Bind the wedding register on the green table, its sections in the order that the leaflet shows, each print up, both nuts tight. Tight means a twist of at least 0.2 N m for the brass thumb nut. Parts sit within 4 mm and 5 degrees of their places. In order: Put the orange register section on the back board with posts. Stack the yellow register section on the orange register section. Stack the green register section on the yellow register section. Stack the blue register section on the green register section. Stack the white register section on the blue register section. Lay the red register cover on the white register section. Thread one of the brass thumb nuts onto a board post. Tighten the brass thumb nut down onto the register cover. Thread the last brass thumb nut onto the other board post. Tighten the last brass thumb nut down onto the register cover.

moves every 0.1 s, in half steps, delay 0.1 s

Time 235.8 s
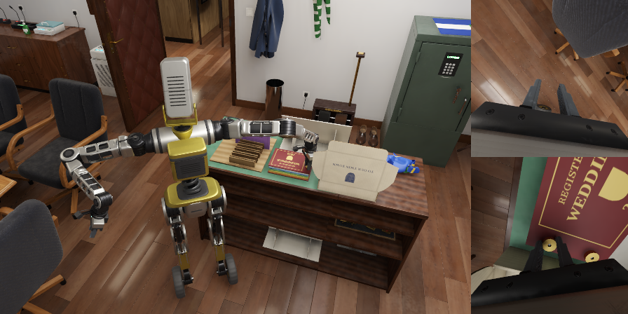C539 R597829622500600500489500599026e555731583 L328805488454589492466491594033e305741544

R500500500500568500500
R500500500500564500500
R500500500500556500500
R500500500500546500500e501498503
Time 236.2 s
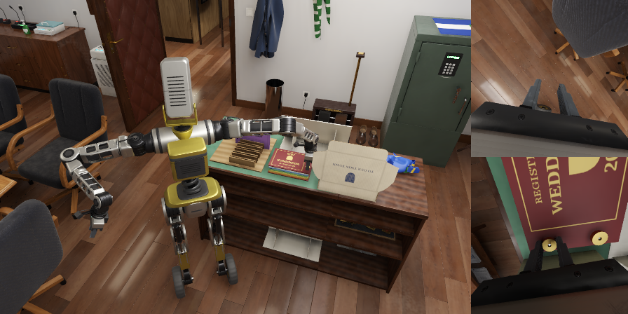C539 R597829622500600500540500592026e555728585 L328805488454589492466491594033e305741544

R500500500499538502500
R501500498500530500500
R501500498500520500500
R500500500500512500500
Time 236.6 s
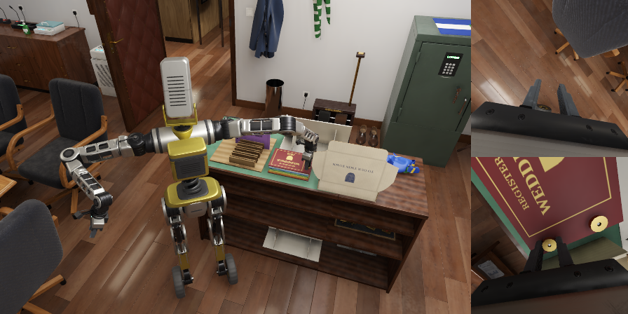C539 R597829622500600500559500581026e555728586 L328805488454589492466491594033e305741544

R500500500500508500500
hold
hold
R500500500500502500510
